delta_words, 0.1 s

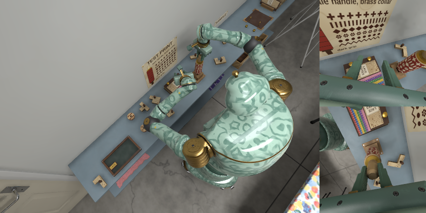R 168 958 724, 0 100 0, -60 0 80, 25. L 38 992 634, -19 62 76, 97 0 24, 46. Base. Camera 1182, -8 92 39, 100 9 0

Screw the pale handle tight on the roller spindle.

R right 0 cw 26 close 9 L right 0 B500500500
